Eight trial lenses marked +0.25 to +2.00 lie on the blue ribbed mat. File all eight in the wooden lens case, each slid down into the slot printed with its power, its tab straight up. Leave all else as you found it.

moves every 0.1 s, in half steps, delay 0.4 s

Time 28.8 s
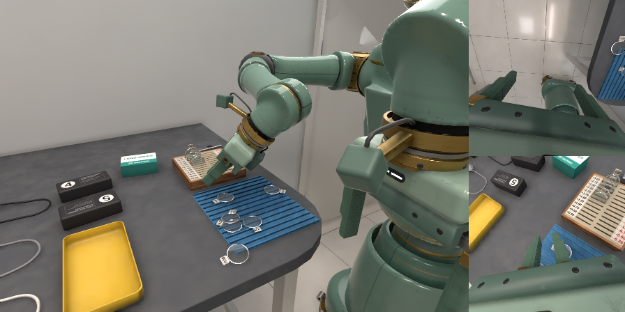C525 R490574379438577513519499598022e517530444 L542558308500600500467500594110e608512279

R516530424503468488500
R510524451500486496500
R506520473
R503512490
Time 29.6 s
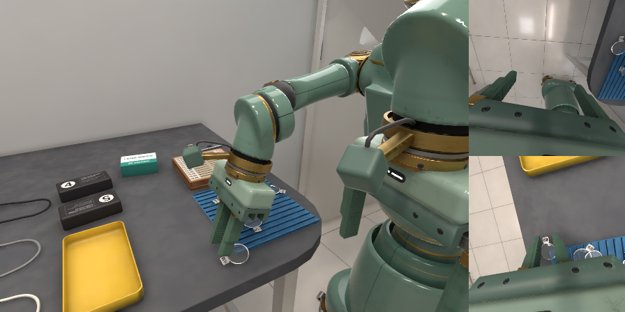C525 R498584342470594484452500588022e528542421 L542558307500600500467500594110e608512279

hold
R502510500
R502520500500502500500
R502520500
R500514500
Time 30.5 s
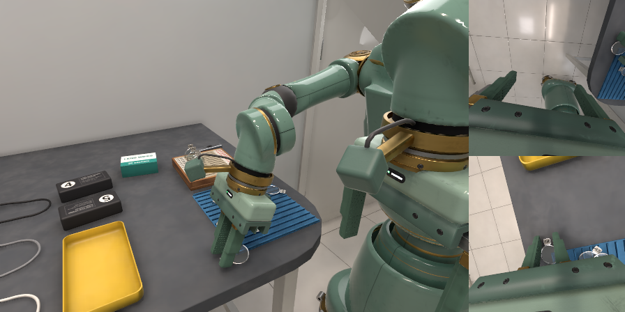C525 R498588341470594484453500588022e529545421 L542558307500600500467500594110e608512279

R500500502500500500489
hold
hold
hold
hold
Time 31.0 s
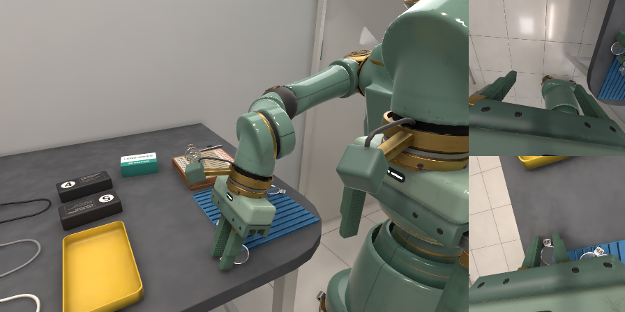C525 R498589341469594484453500588022e529545421 L542558308500600500467500594110e608512279

hold
R502500500500500500509
hold
hold
hold
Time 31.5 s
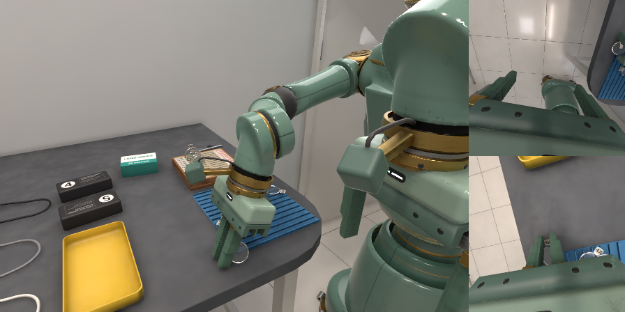C525 R498589341469594484453500588012e529545421 L542558307500600500467500594110e608512279

hold
hold
R502488500
R502478500
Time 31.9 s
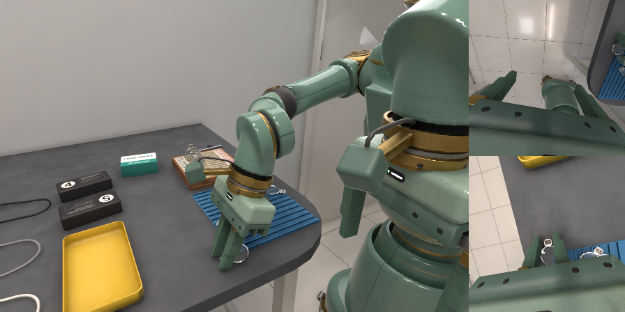C525 R498589341469594484453500588021e529545421 L542558308500600500467500594110e608512279

R500476500
R500484500
R500490500
hold
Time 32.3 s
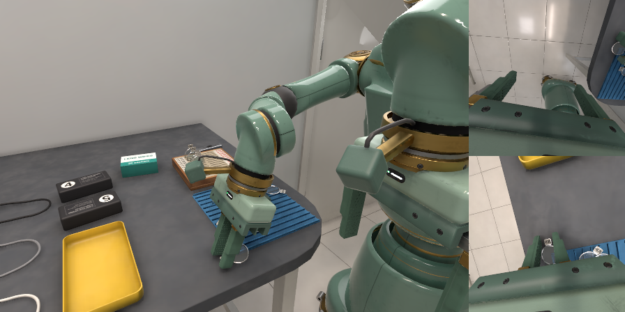C525 R498588341469594484453500588021e529545421 L542558307500600500467500594110e608512279

R502496502
hold
hold
hold
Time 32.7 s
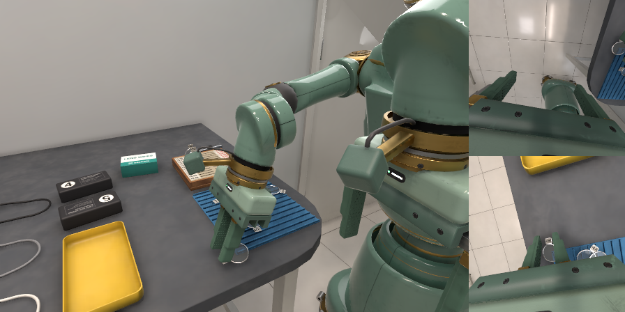C525 R498585341470594484453500588021e529543421 L542558307500600500467500594110e608512279

R504492502502486500524
R506484504504470502500
R510480505504450504500
R515482507506436504500
R517486507506428506500
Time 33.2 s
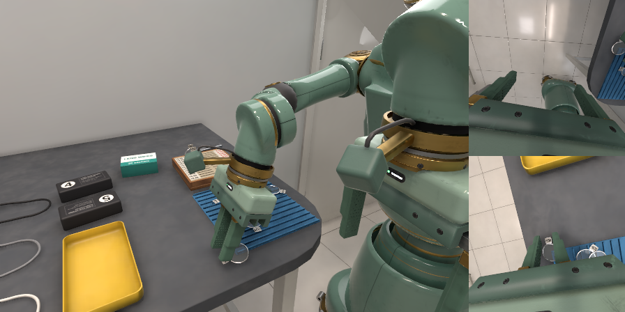C525 R498585341469594484453500588021e529543421 L542558307500600500467500594110e608512279

R516490505506428506500
R518500505504438506500
R516508503502452504500
R512514501502472502500
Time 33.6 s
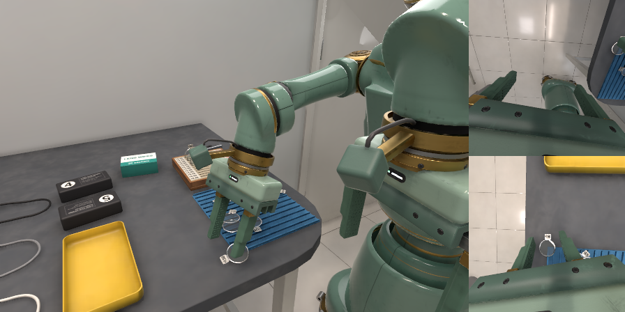C525 R500582342474594478427496568045e526544425 L542558308500600500467500594110e608512279

R506516502
R502512502
hold
hold
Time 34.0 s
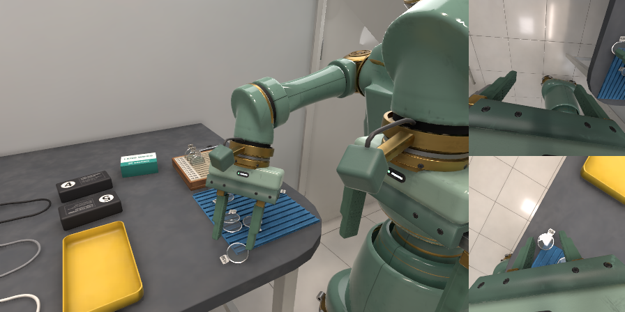C525 R504581343482594471405491529045e525546429 L542558308500600500467500594110e608512279

hold
R502512500490502499500
R504522500482504495500
R502522502486504495500
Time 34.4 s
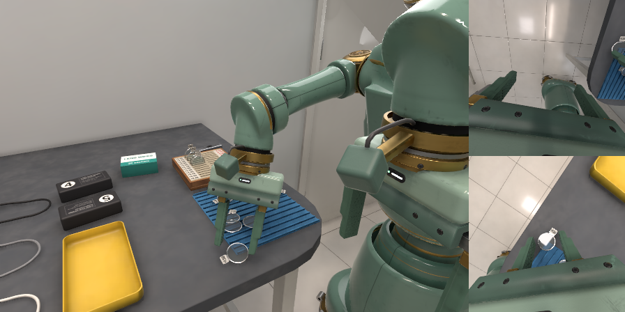C525 R504584343483594471404491525045e525548429 L542558308500600500467500594110e608512279

R502514502
R502508500
hold
R500502500
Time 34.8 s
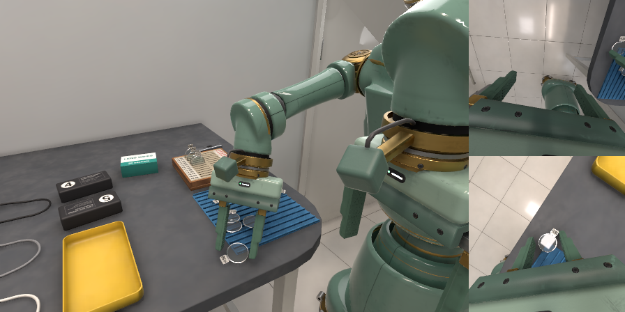C525 R504587343485592464404495527045e524552432 L542558308500600500467500594110e608512279

hold
hold
R502500502500500500488
hold
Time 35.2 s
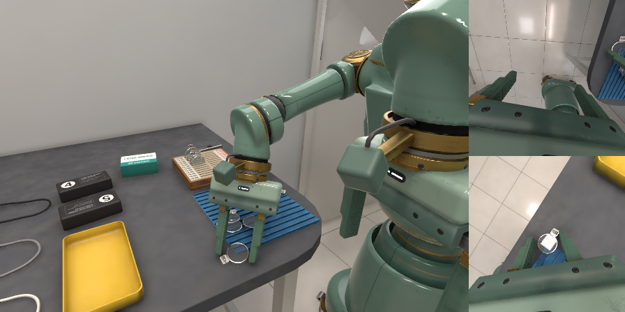C525 R504589343485592463404496528045e524554433 L542558307500600500467500594110e608512279

hold
hold
R500500500500500500496
hold
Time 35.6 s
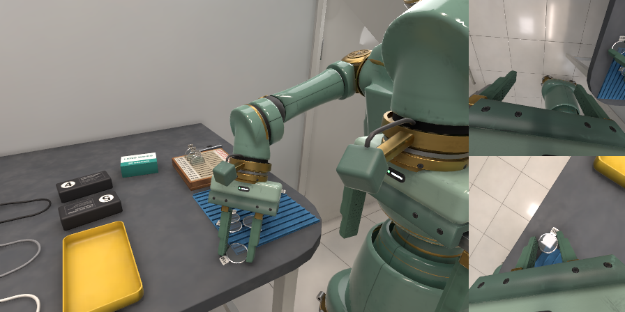C525 R505589343485592463404496528037e524554434 L542558307500600500467500594110e608512279

hold
R509486509498508500500
R520474521496518500500
R535468537492542503500
R550474550488564503500
R557482558486576505500
R557488558488578505500
R557494556491578507500
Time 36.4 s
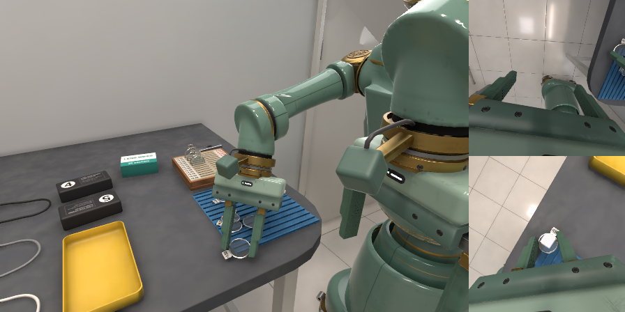C525 R506586345482591462406496534037e523554436 L542558307500600500467500594110e608512279

R555500556493576509500
R550508552495564508500
R542512545496546506500
R527514532498526504500
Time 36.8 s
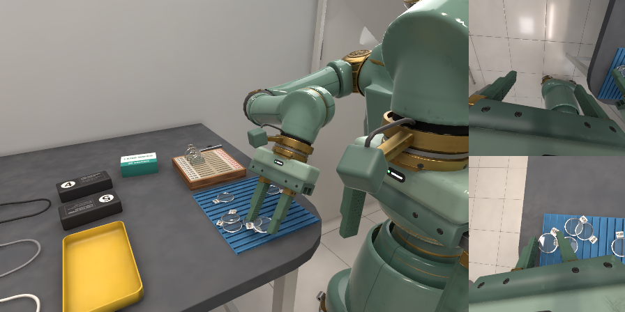C525 R517583356461586468434498575037e520551442 L542558308500600500467500594110e608512279

R516512519
R507508508
R502504502
hold
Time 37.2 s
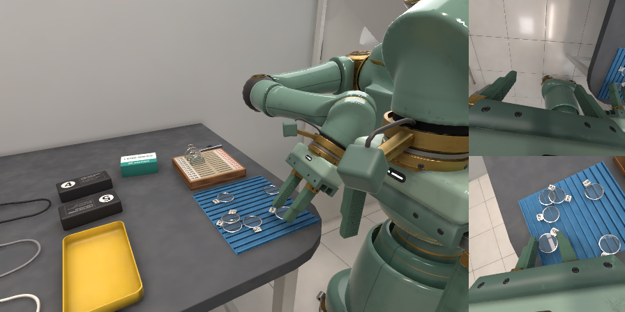C525 R527584367445582485474500596037e520540438 L542558307500600500467500594110e608512279

hold
hold
R500504502
R500508502
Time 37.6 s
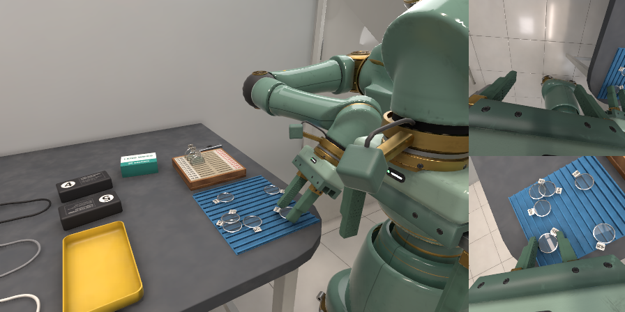C525 R528586369444582487478500598037e520539438 L542558308500600500467500594110e608512279

R500508502
R500504502
hold
hold
R500500500500500500500
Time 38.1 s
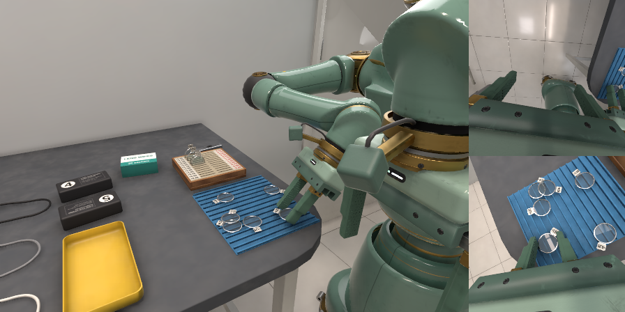C525 R528587369444582487478500598037e520540438 L542558307500600500467500594110e608512279

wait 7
R500498500500500500510
R500498500500500500509
hold
hold
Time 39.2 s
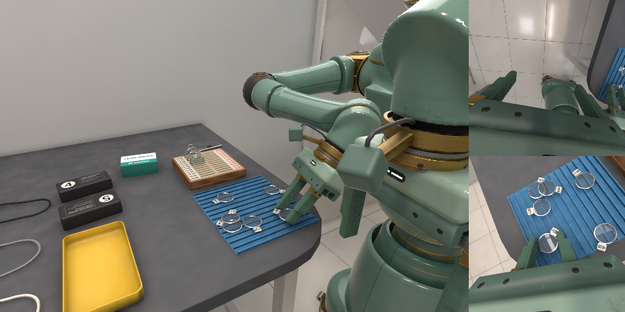C525 R528587369444582487478500598037e520540438 L542558308500600500467500594110e608512279

R502500502
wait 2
R502496500500502498500
R506482502501506490500
R508466503502514478500
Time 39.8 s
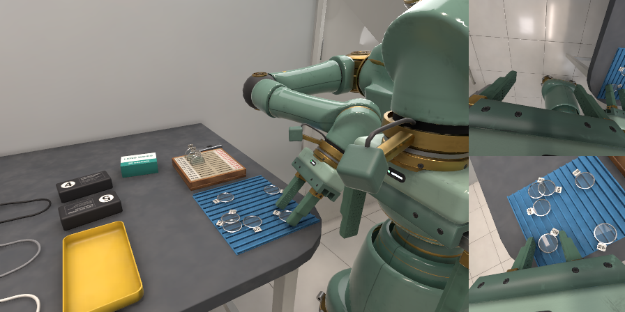C525 R528587369444582487478500598046e520540438 L542558307500600500467500594110e608512279

R507458508505532456500
R505460508503546436500
R500470506498552424500
R498482504490554423500e489518535
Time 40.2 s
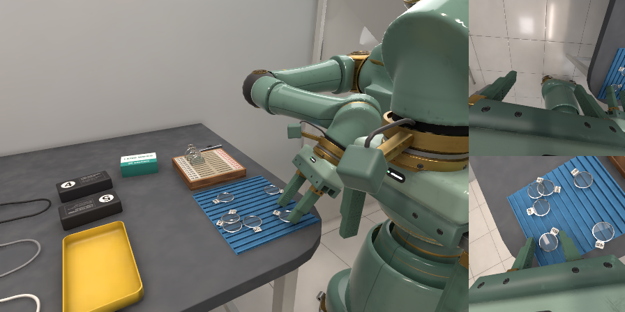C525 R529585370447584490481500598046e520539438 L542558307500600500467500594110e608512279

R492492507482554423500e486546553
R489500507476552428500
R487512507475544442500
R491520507478534456500
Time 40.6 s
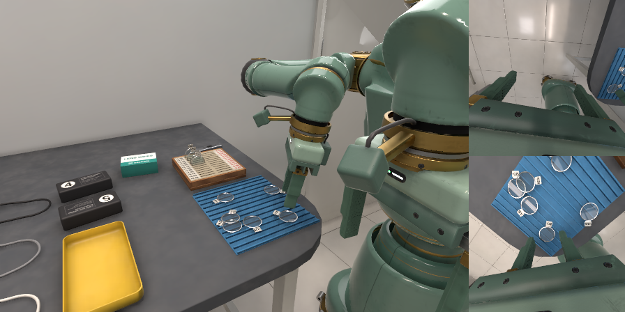C525 R529578371490599501514501599046e518531440 L542558307500600500467500594110e608512279

R494524506486520475500
R496522504
R500514500
R502508500500500500500
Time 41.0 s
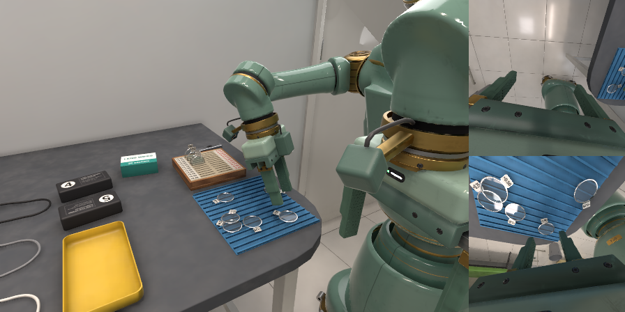C525 R527579372534592481548500588046e516542452 L542558308500600500467500594110e608512279

hold
hold
hold
R500510500500496500482
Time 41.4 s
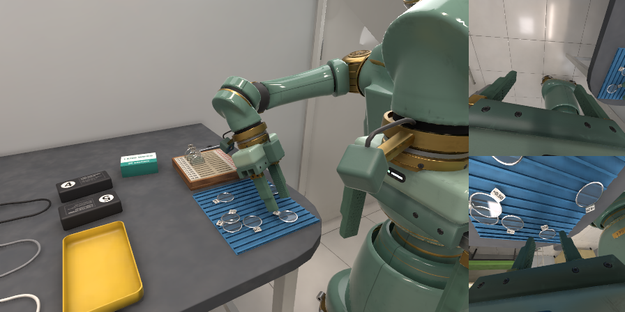C525 R526583372540588475553500585046e517549457 L542558307500600500467500594110e608512279

R500520500500492500500
R500520500
R500514500
R502508500502498500500
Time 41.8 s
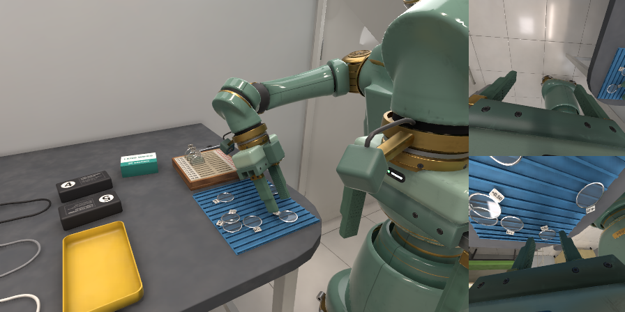C525 R527583372540588475553500585043e517550457 L542558308500600500467500594110e608512279

R502504500
R500502500500500500500
hold
hold
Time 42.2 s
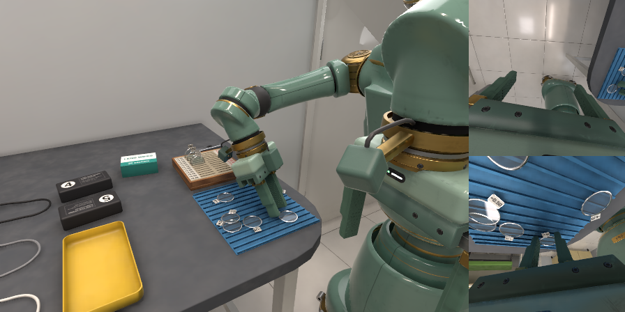C525 R526587372541588476550500586028e517552456 L542558308500600500467500594110e608512279

R500498502500500500483
R500500502
hold
hold
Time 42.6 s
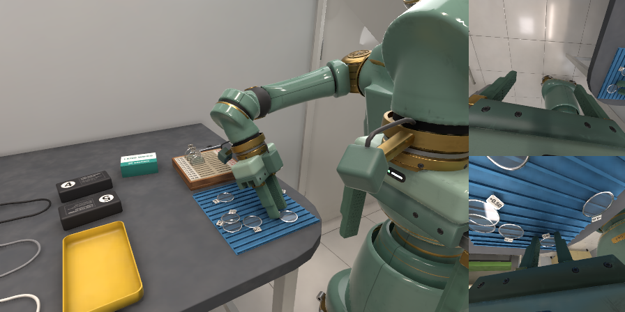C525 R526588372541588477550499587028e518552455 L542558308500600500467500594110e608512279

R502500502500500502497
hold
hold
hold
R494480506502500502500
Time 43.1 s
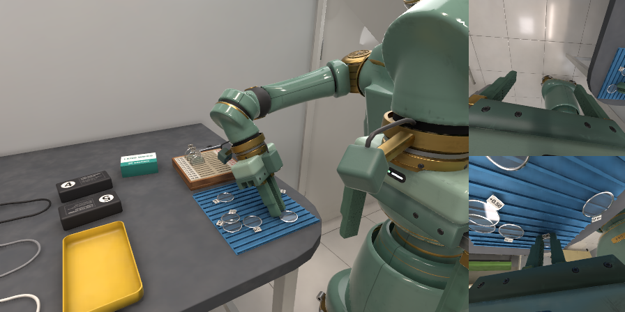C525 R526588372541588477550499587013e518552455 L542558307500600500467500594110e608512279

R487460515505504508500
R468444533516512527500
R450440552532520546500
R437448565545526559500
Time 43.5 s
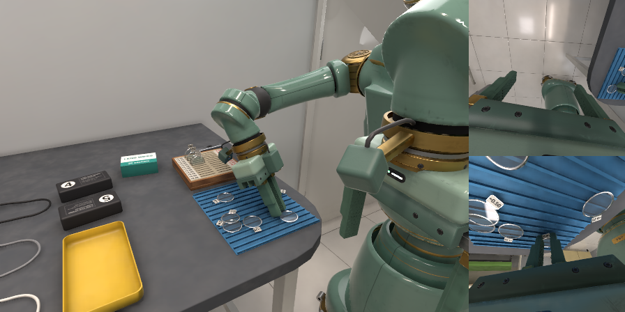C525 R526588372541588477550500587013e518552456 L542558307500600500467500594110e608512279

R435462567549528562500
R433472567555530562500
R435480567559530558500
R431484570563528555500
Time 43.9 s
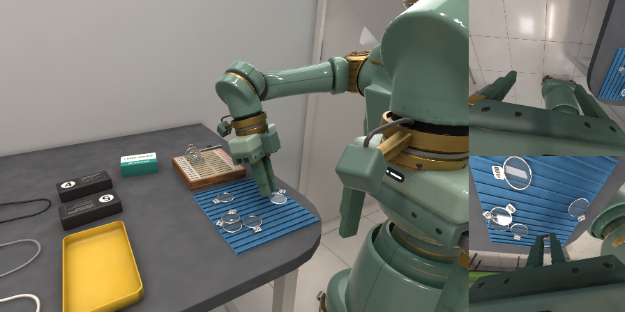C525 R520578379522596485557500582013e515539458 L542558308500600500467500594110e608512279

R429488572564528553500
R426492576566528549500
R424496578566528545500
R433500569553522534500
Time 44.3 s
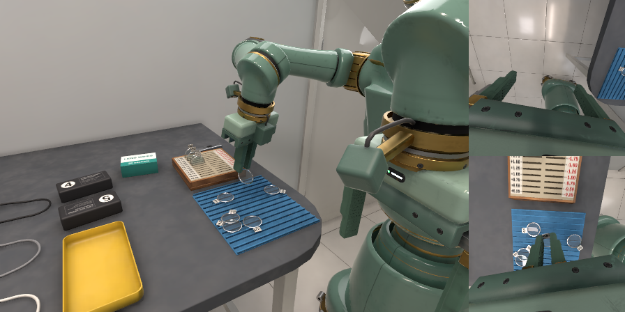C525 R505572393479595523573499568013e517518453 L542558308500600500467500594110e608512279

R448504554534512521500
R469510535517506511500e494528494
R483512519506502506500
R495510508
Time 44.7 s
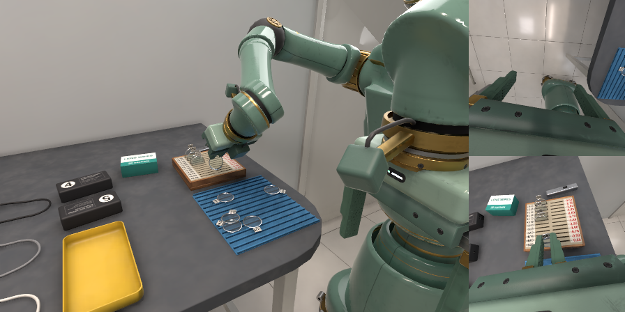C525 R490571409460562567586500552013e523509439 L542558307500600500467500594110e608512279

hold
hold
R500500500
hold
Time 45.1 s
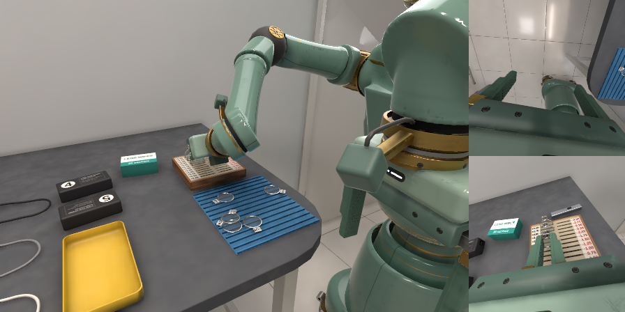C525 R482573417459546579589501546013e522514436 L542558308500600500467500594110e608512279

hold
R500500502504500500500
R500502504506500502500
R500506502
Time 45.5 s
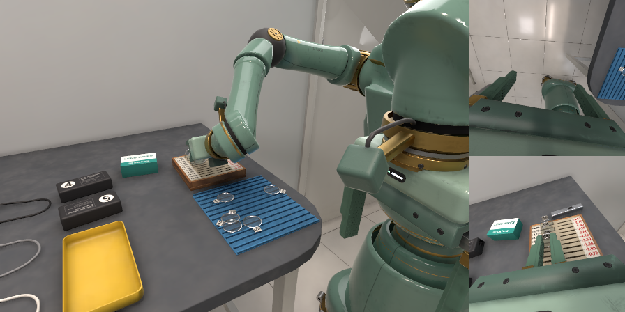C525 R481573417458546578589501546013e522514436 L542558307500600500467500594110e608512279

R500508502
hold
hold
hold
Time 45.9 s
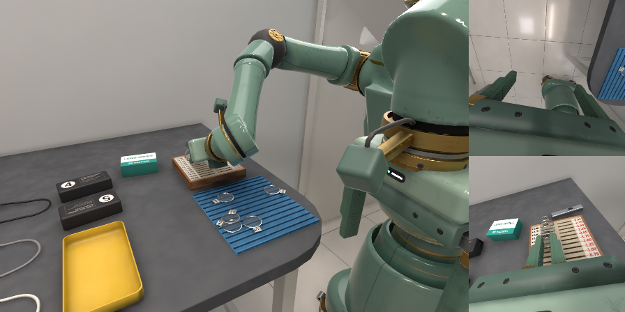C525 R481574417458544580589501546013e522515435 L542558307500600500467500594110e608512279

R502506500
R500512500
R500514500
R500512502
R502508502
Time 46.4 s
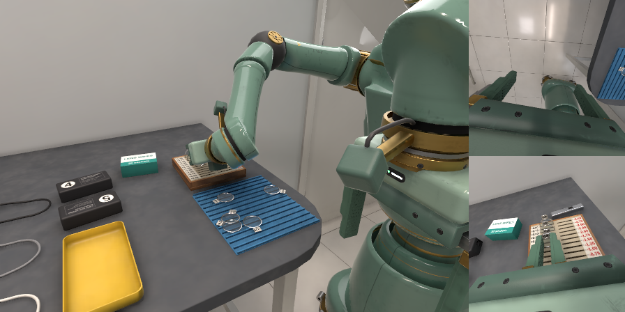C525 R481575417458544580589501546013e522516435 L542558308500600500467500594110e608512279

hold
hold
R502500500500500500509
hold
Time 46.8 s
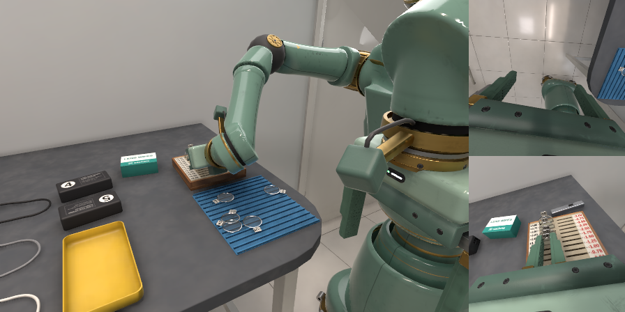C525 R481578417458544580589501546013e522518435 L542558307500600500467500594110e608512279

hold
hold
hold
hold
